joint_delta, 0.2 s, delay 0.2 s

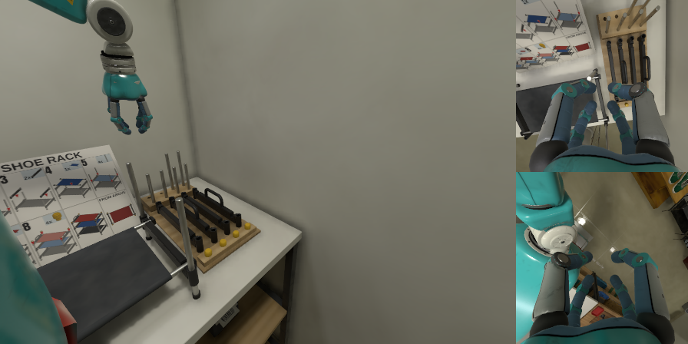R joints 145 65 -19 114 21 113 144, -82 -306 709, -1 -19 -98, -100 0 1, 40, tips 0 -27 123, 27 0 123, 0 27 123, -27 0 123. L joints 53 120 -71 112 -87 68 45, 290 629 352, 4 25 -97, 82 55 18, 28, tips 0 21 123, 20 0 123, 0 -20 123, -21 0 123. Torso joints 607. Base. Head 43 23. Camera 143 63 438, 67 63 -39, 68 -73 0

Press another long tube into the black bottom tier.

R499500500500500500500501i500500500m500500500r500500500 L500500500500500500500499t500501499i500500500m500500500r500500499 B618500501 E499500
